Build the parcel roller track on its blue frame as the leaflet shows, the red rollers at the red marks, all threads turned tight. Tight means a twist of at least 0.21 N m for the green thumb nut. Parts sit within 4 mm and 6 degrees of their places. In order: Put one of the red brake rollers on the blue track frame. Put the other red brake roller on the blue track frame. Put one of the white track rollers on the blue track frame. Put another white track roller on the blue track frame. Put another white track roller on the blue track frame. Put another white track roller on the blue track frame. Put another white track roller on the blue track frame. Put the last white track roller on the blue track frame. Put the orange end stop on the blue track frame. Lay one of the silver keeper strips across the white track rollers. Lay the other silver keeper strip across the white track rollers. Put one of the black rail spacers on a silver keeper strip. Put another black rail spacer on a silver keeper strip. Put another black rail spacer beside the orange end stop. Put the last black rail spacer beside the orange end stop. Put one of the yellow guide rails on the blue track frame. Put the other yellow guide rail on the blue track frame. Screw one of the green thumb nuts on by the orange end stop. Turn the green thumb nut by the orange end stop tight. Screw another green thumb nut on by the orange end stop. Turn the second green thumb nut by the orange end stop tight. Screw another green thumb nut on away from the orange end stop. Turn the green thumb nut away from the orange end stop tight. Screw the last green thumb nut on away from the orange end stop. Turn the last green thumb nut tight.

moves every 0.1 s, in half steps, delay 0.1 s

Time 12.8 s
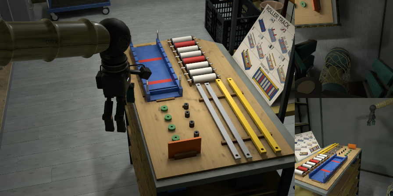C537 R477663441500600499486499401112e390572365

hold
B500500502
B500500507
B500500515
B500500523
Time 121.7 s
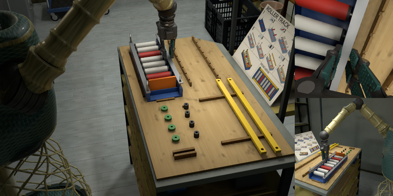C537 R512729634500600499598500521019e477598545

R500508500
R498508501
R497510499
R500508500
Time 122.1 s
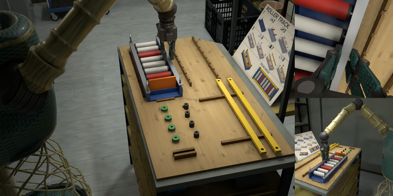C537 R512731634500600499598500521019e478599546

R500504500
hold
hold
hold
R500498500500500500510
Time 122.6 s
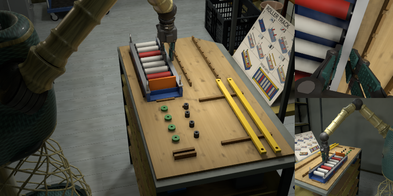C537 R512732634500600499598500521019e478599547

R500498500500500500507
R500490500
R500478496500498500500
R504462481500492500500
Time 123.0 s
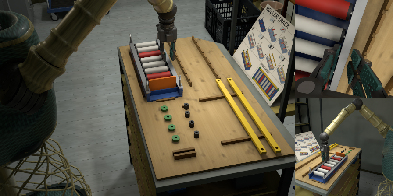C537 R512731634500600499598500521026e478598546

R507450463500486500505
R514446437500476500500e509476417
R517452416500468500500
R521460404500464500500
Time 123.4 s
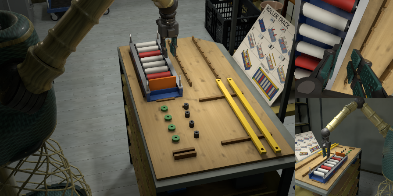C537 R515720624501600499594500534026e479593529

R520468402498462501500
R520474402498462501500
R520482402498462501500
R519490400498462501500e516512391
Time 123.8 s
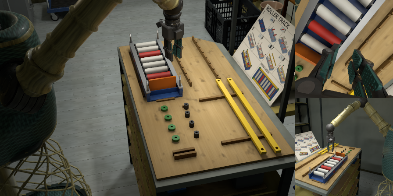C537 R519714603501600499581500559031e481591506

R520494402498462501500
R521502404498464501500
R521510404498464501500
R520522402498462501500
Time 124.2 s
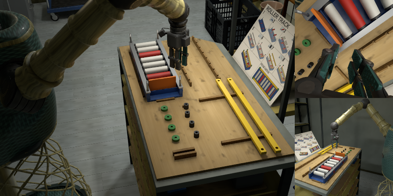C537 R523713584501600499564500577031e483594489

R519536405498464501500e511542406
R517554416500468500500e515548421
R516568430500472500500
R509572451498480501500
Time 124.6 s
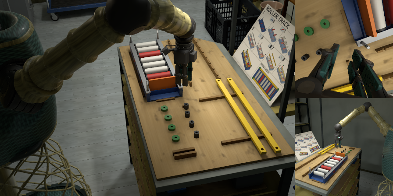C537 R527723562500600499538500592031e486605466

R504568473498488501500
R503550490
R501530497
R499514498
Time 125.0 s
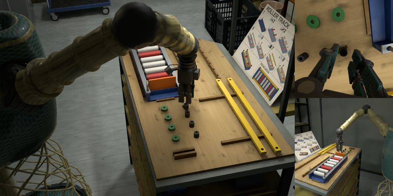C537 R528736556499600499531501595031e490610466

R498504501499500498500
hold
hold
hold
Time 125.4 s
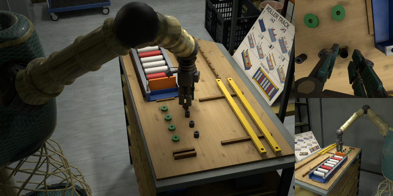C537 R528737556500600499531501595031e490609467

hold
R498510501
R498522501e511514500
R500528500502500499500e513516501
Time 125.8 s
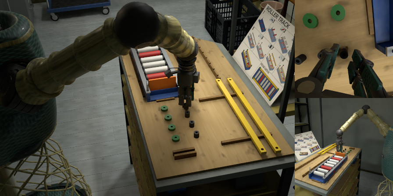C537 R528738556500600498531501595031e490610467

R500526500e510510505
R497516499e505506509
Re501502502
R499498503
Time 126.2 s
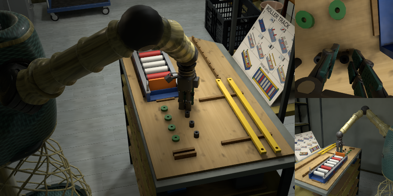C537 R528743556500600499531501595031e492612468

R500498500500500500468
R500500500
hold
hold
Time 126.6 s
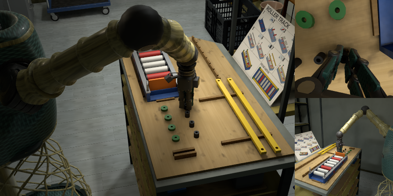C537 R528743556500600499531501595015e492612468

hold
hold
R500488500
R499476503
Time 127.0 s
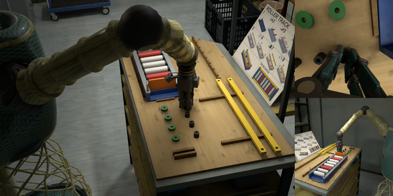C537 R528743556500600499531501595015e492612468

R497456503
R497438508
R493422526e480474497
R490418547e483472517
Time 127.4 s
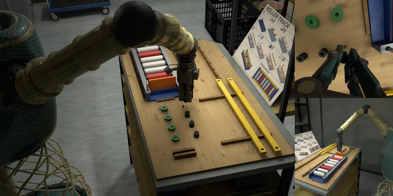C537 R528732557501600500531500595015e489608465

R486424570e488468541
R481436584e495470560
R478450594e500474573
R480458598e502480578
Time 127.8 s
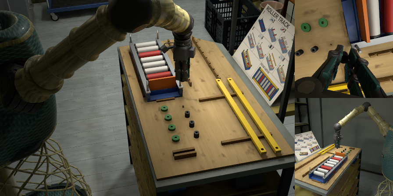C537 R524715576501600499531501595015e486600478

R479468600e504484582
R478472603e503488585
R478478603e502492587
R478482603e502496587
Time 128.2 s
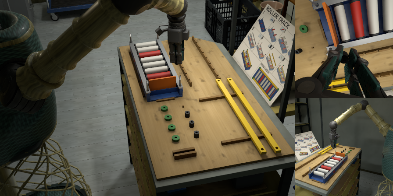C537 R520709598500600499531501595015e486597496

R478484605500500500500e500498590
R476488606
R477490607
R476494606
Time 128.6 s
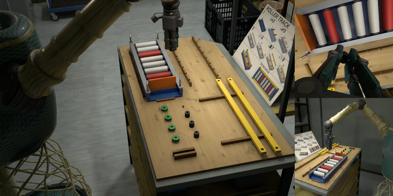C537 R515706621500600498531502595015e486597517

R478496605
R478500605e495520588
R477502607
R476504606
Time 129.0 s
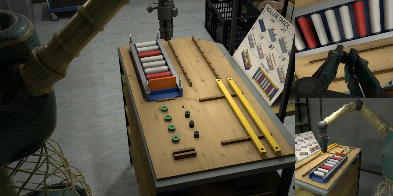C537 R511706641500600498531502595015e485600532

R476504606
R478506605
R478510605
R478514605e483548590
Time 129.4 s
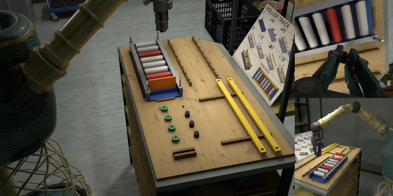C537 R506708667500600498531502595015e480608558

R480518598
R481522589
R485524568
R491526544
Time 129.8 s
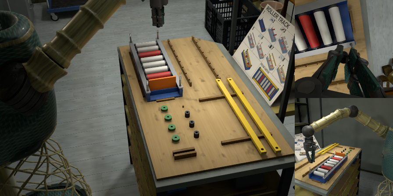C537 R502711685500600498531502595015e477616572

R497524520
R500522504
hold
R499504498
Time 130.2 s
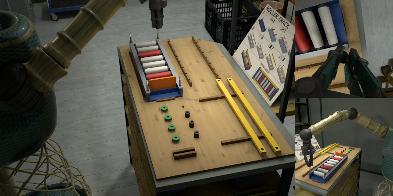C537 R501716689501600499531501595015e475621578

hold
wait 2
R498500501
R499502503
hold
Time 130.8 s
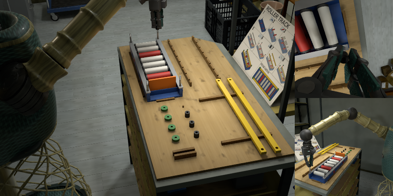C537 R501717689501600499531501595015e476621578

R500504500
R499506498
R500510500
R498512501
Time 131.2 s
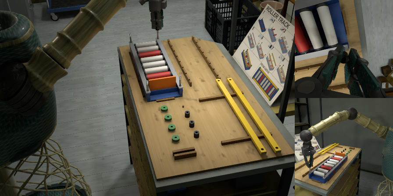C537 R501718689501600499531501595015e476622578

R498512501
R500510500
R500510500
R500512500
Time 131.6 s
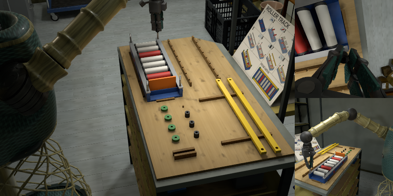C537 R501721689501600499531501595015e476623579

R500512500
R499510498
hold
R501502497
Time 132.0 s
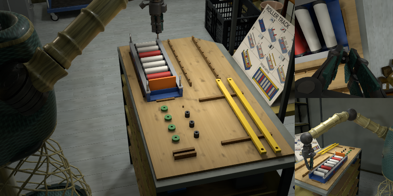C537 R501723689501600499531501595015e476624579

R503500501
R501502502
R496502501
hold
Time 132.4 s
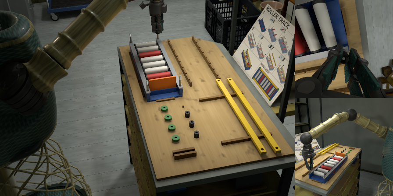C537 R501723689501600499531501595015e476624579

R499500498
R502502499
R500506500
R500510500
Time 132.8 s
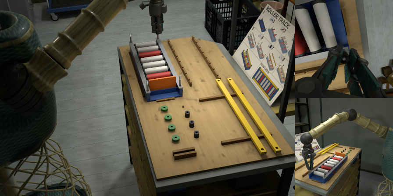C537 R501724689501600499531501595015e476624579

R498510501
R500510500
R500510500
R500508500
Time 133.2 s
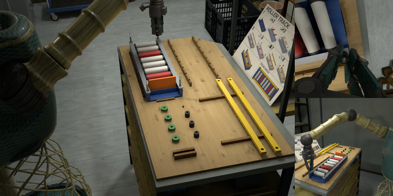C537 R501726689501600499531501595015e477625580

R498508501
R498508501
R500510500
R500510500
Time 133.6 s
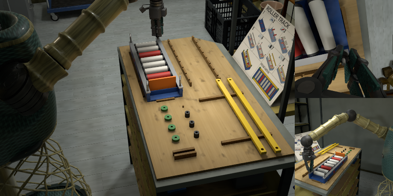C537 R501728689501600499531501595015e477626580

R500510500
R500510500
R500510500e507508497
R500508500
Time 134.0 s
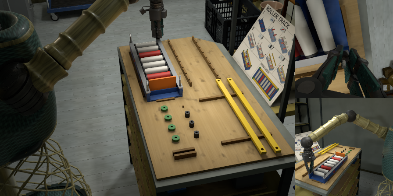C537 R501731689501600499531501595015e478627581

hold
hold
R498502501500500500510
hold
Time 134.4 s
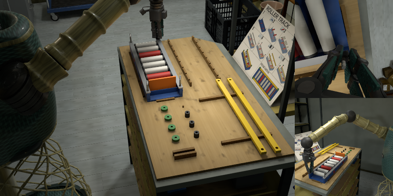C537 R501731689501600499531501595016e478628580

hold
hold
R499496498
R499488498
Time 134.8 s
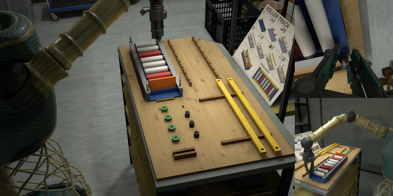C537 R501731689501600499531501595025e478628580

R500478500
R500460500
R499446498
R500438496
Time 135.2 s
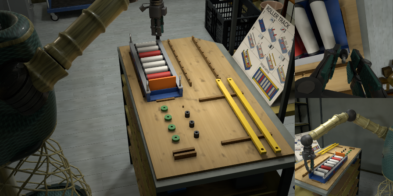C537 R501723689501600499531501595025e477624579

R503436486500500500507
R507442463
R513446439
R515458417e521452421
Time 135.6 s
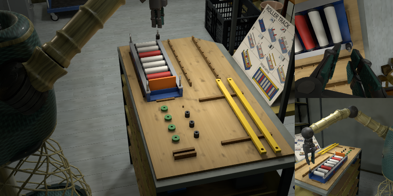C537 R502712684501600499531501595025e476617574

R518466403
R520478396
R522484395
R519490394
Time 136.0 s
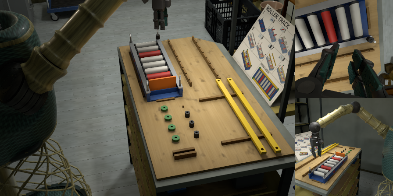C537 R506706663501600500531500595032e480606555

R521494393e519472405
R521496393e518478407
R521500393e513482407
R519502394
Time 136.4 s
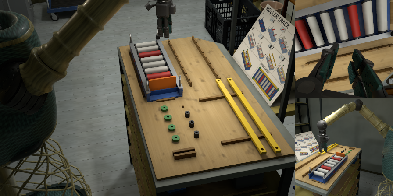C537 R510704640501600499531500595032e484600535

R520504396
R522506395
R520510396
R520514396e506500410
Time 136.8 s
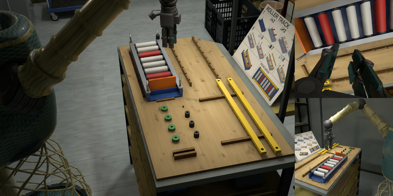C537 R515706614501600499531500595032e485596510

R520514396e505504408
R520516396e501506409
R520518396
R519522398
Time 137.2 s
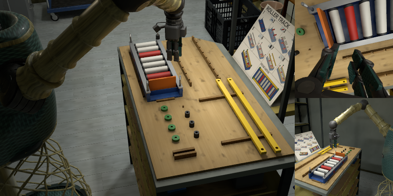C537 R519709594500600500531500595032e486597494

R519526398
R519528400
R519530400e495524416
R520536402e496528418
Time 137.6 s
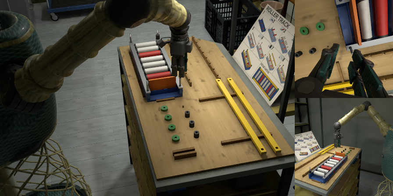C537 R523716569500600499531500595032e484601471

R518542403e496530422
R517550410e497530432
R516556419e499532442
R512560437e505530462
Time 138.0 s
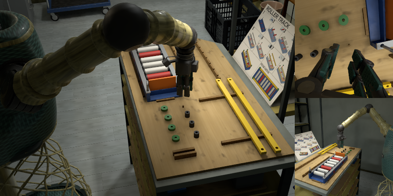C537 R527726549500600499531501595032e484608455

R509558458e509526479
R504544477
R502526493
R497512499
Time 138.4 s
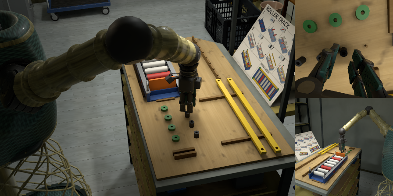C537 R529736543500600499531501595032e486612452

hold
hold
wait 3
R499498503
hold
